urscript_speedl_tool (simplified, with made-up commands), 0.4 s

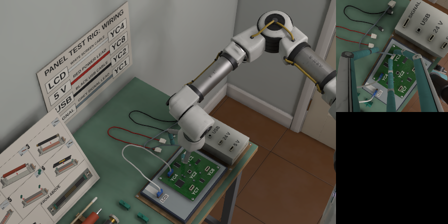R 63 1368 940, -8 95 32, 80 25 -55, 42, tips 0 -51 199, 19 1 204, -12 1 202. Base. Camera 1437, 0 78 63, 100 0 0

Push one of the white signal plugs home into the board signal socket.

speedl(in_tool([-0.003, 0.002, -0.001, 0.01, 0.06, -0.01]), a=5)
rq_move(216)
set_thumb([0.000, 0.000, 0.000])
set_index([0.000, 0.000, 0.000])
set_middle([0.000, 0.000, 0.000])
set_base([0.000, 0.000, 0.000])
